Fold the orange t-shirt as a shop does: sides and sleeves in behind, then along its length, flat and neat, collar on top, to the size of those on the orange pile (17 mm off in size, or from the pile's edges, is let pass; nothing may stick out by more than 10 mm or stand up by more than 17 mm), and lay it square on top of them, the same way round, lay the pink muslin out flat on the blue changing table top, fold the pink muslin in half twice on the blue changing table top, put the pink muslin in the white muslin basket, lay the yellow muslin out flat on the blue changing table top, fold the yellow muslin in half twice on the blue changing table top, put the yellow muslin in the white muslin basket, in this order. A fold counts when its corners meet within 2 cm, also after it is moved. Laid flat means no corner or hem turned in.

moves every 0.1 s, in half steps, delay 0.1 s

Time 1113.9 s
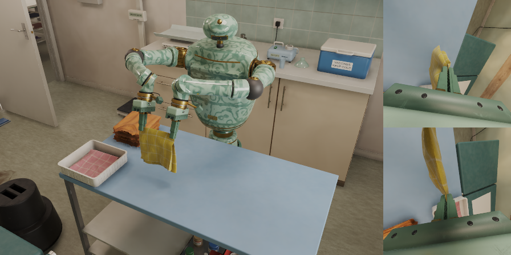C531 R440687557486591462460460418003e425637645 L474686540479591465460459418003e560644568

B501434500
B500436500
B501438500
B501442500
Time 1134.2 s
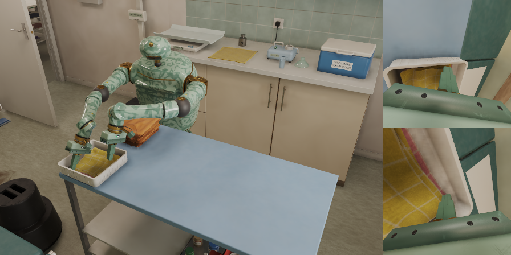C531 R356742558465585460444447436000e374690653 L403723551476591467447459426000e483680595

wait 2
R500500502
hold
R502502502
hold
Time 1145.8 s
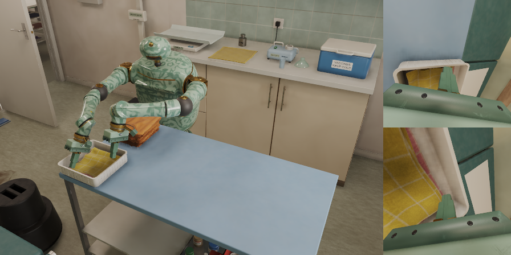C531 R356740558467584457449446433000e372688654 L407721552479593469446462425000e486678595

R500512500
hold
hold
hold
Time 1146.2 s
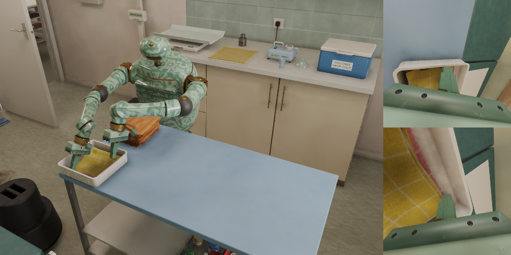C531 R356742557467584457449446433000e372690654 L407721552479593469446462425000e486678595

hold
R500498502
R500500502
hold
R500502502
hold
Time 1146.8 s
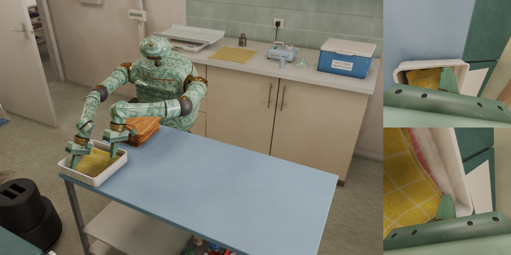C531 R355742557467584457449446433000e372690654 L407721552479593469446462425000e486678595

R500502502
hold
R502502500
hold
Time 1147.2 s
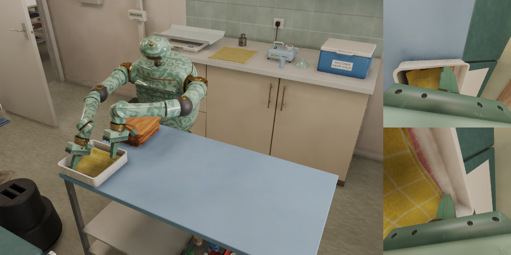C531 R355743558467584457449446433000e371690654 L407721552479593469446462425000e486678595

hold
R500500502
hold
hold
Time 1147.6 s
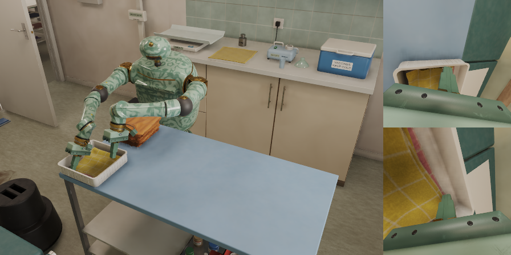C531 R355743557467584457449446433000e372690654 L407721552479593469446462425000e486678595

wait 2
R500502502
hold
R502500506
R502500508
R502500508
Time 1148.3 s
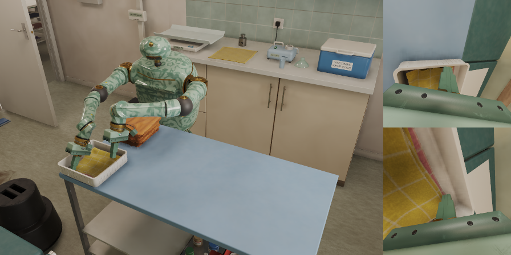C531 R356743558467584457449445434000e371690654 L407721552479593469446462425000e486678595

R502500508
R502502508
R502502508
R502500508
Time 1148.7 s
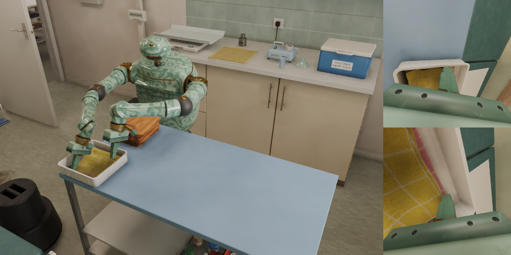C531 R356743559467584456449445434000e367689655 L407721552479593469446462425000e486678595

R502500506
hold
hold
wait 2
R502482502
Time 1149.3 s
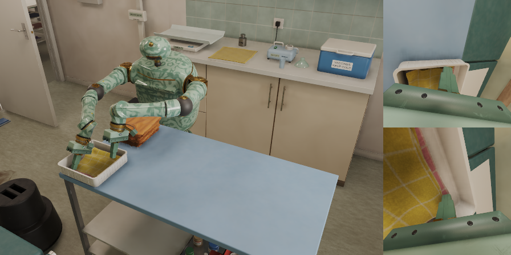C531 R356743560467584457449445434000e366689656 L407721552479593469446462425000e486678595

R502468504
R506458508502500500500
R510460514504498498500
R510462520506496496500
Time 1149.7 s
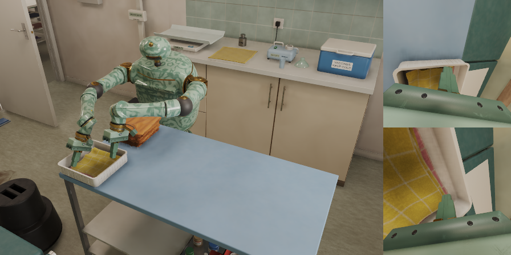C531 R357737561467584457449446433000e365684657 L407721552479593469446462425000e486678595

R508464524508496494500
R508468528508496494500
R508470532508494494500
R510472534510494492500
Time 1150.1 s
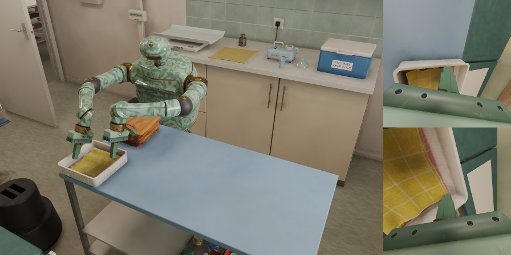C531 R358731565471587460449451429000e361679659 L407721552479593469446462425000e486678595

R508472532512494492500
R508476534512494492500
R508478534510492494500
R506486524506496496500
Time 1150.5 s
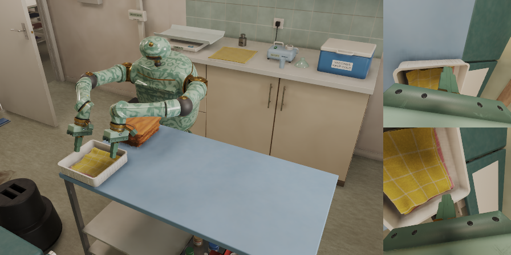C531 R360725572478591466450459423000e357674662 L407721552479593469446462425000e486678595

hold
hold
hold
hold
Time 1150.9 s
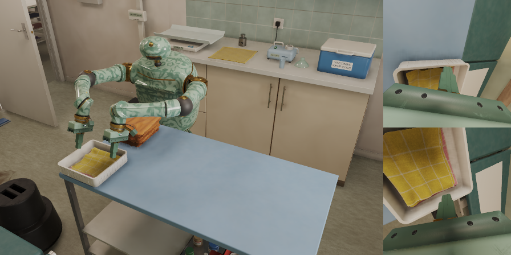C531 R361724575480593468451462421000e355673664 L407721552479593469446462425000e486678595

hold
R502506492498498500500
R502512482496498502500
R502518476494496504500
R502520472494496504500
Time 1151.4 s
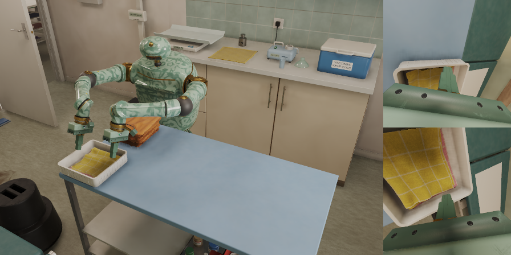C531 R361726573479592466452461422000e357675662 L407721552479593469446462425000e486678595

R502526470492496504500
R504528468490496504500
R504532468492496504500
R504532468494496504500
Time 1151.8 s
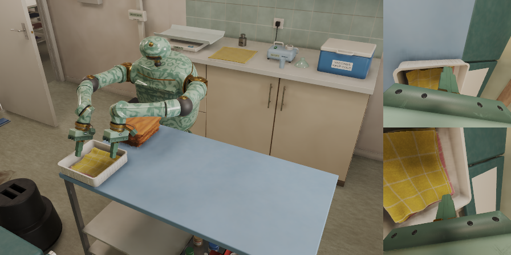C531 R361731567478590462455456422000e360679659 L407721552479593469446462425000e486678595

R502532474496496504500
R502530482496496502500
R502526490
R502524496
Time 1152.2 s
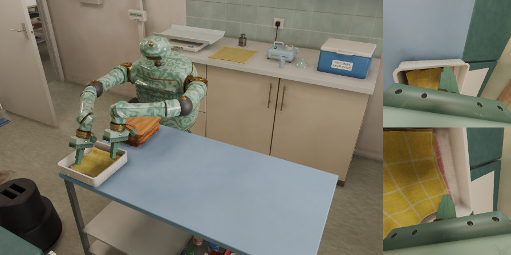C531 R362738561478588458458453422000e366685656 L407721552479593469446462425000e486678595

R502514500
hold
hold
hold
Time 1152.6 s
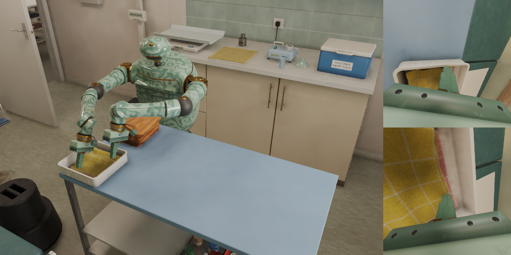C531 R362742560478588458459452422000e366687656 L407721552479593469446462425000e486678595

R500498500
R500500500
hold
R500502502
hold
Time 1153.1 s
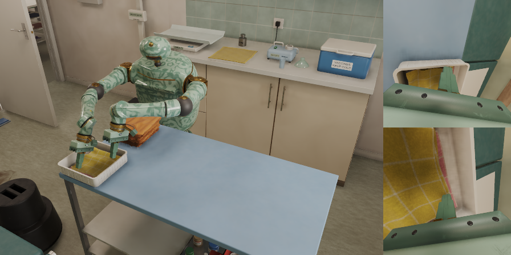C531 R362742560478588458459452422000e366687656 L407721552479593469446462425000e486678595

R500502502
hold
hold
R500500502
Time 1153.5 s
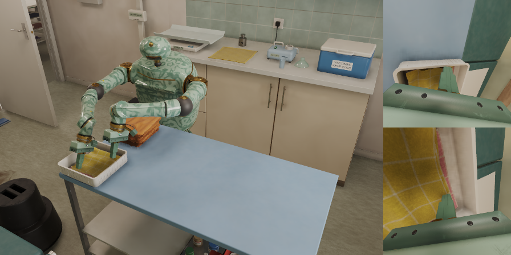C531 R362743560478588458459452422000e366688656 L407721552479593469446462425000e486678595

R500502502
R502502500
R502502500
hold
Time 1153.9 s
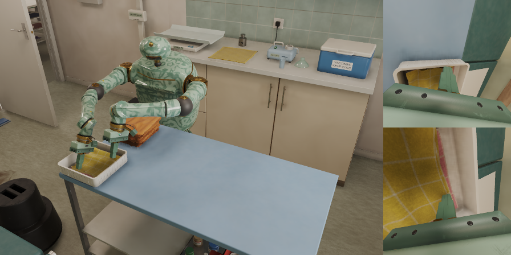C531 R362743560478588458459452423000e366688656 L407721552479593469446462425000e486678595

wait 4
R502500500
R504500500
R508500498
R508500498
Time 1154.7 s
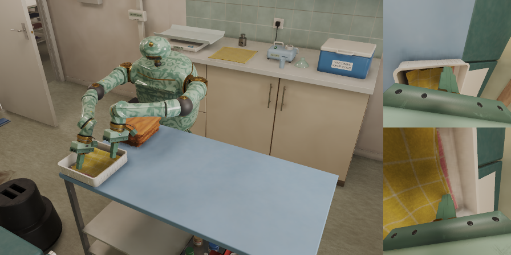C531 R362743560478588458459452423000e367688655 L407721552479593469446462425000e486678595

R510502498
R508500498
R508500498
R506502498
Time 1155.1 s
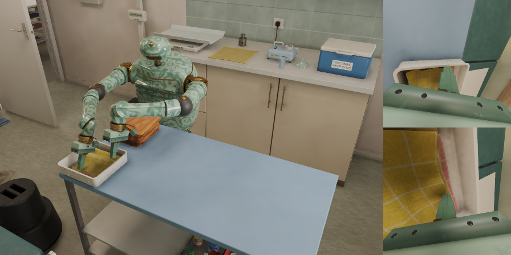C531 R364743560478588458459452423000e368688655 L407721552479593469446462425000e486678595

R504500498
R504500500
hold
hold
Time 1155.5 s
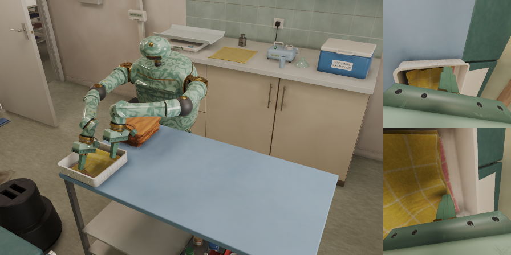C531 R365743559478588458459452423000e369688654 L407721552479593469446462425000e486678595

hold
R500476502500504498510
R498452506500508494508
R494438516500516490500
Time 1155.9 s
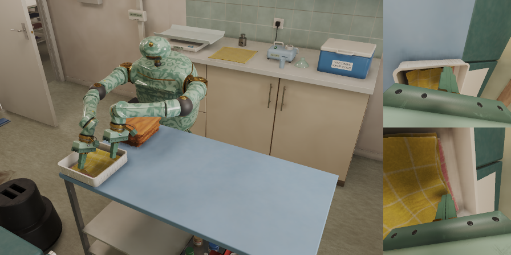C531 R365740559478588458457453423010e369688654 L407721552479593469446462425000e486678595

R492444528500522488507
R490456530502526488500
R490468530502530488506
R492476528502532488500
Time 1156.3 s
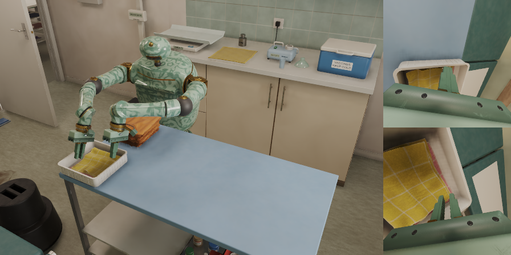C531 R363730564479590462441457432019e365680657 L407721552479593469446462425000e486678595

R494480530502534488506
R494482532504536490500
R494484532504534490507
R494486530502534490500 L492500500500498502500
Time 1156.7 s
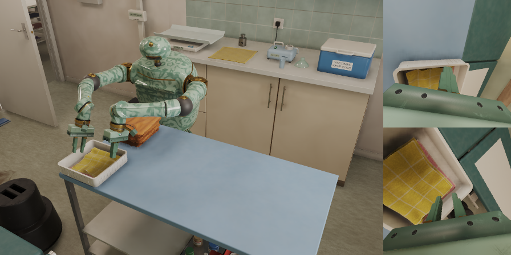C531 R361726571477592469422464449032e362676659 L407721552479593469446462425000e486678595

R494488532502534490506 L482502500
R496492532504536488500 L474504500498496502500
R496494532504536490504 L470506500496494502500
R496496532504536492500 L468508498496494504500
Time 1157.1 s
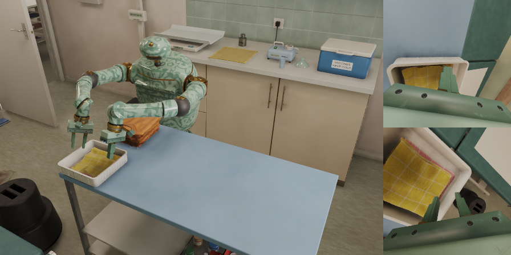C531 R360724577478595477409471471042e359673661 L403722552478592468448461424000e483679595

R496498532504534494504 L468512498496494504500
R496500532504534496500 L468514498494494504500
R498500532504536498504 L468518496494494504500
R498500532504538498500 L468520494496492502500
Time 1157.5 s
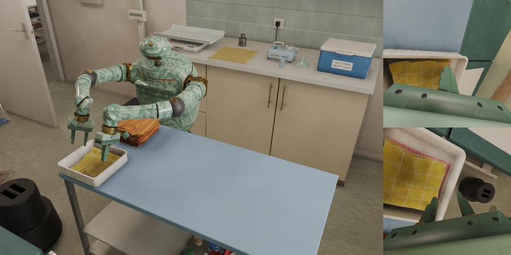C531 R359724584476596485403475495050e357672663 L396725551477590464452457423000e476681597

R498500532504536498503 L470524494496494502500
R498502532504536498500 L472528496496494502500
R500504532506536498503 L476532494496494504500
R502506532506534498500 L482532494496494502500
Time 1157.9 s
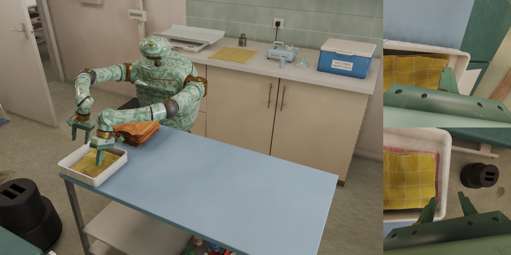C531 R359724590475597494405476520056e356670664 L389731549478589461457455422000e468685600

R502512532504534500500 L488532496
R504528532504530502500 L492528498
R506546530504524502500 L496528500
R506556518504514502500 L498524500
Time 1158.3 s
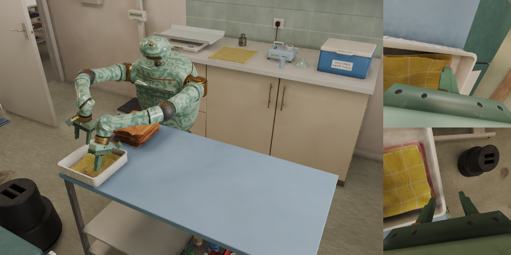C531 R359729597474597503412475541056e354671665 L387738548478589459458454422000e464689602

R502554508 L500520500
R500532504 L500510500
R500512502 L500502502
hold
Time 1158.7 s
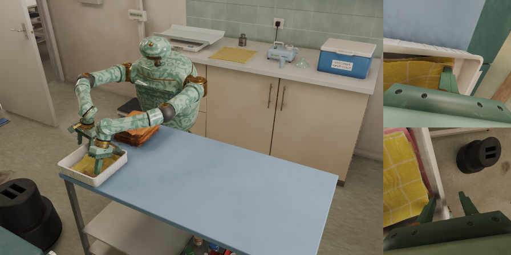C531 R359738598474596506414474545056e353676664 L387742548478589459458454422000e464691603

hold
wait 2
L502500500
L502502500
R502498502
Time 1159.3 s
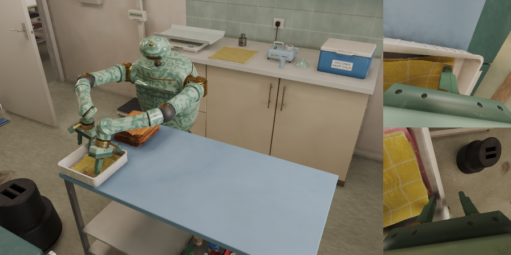C531 R359738598474596506414474544056e353677664 L387742548478589459458454422000e464691603

L500502502
L500502502
L500502502
L500502502
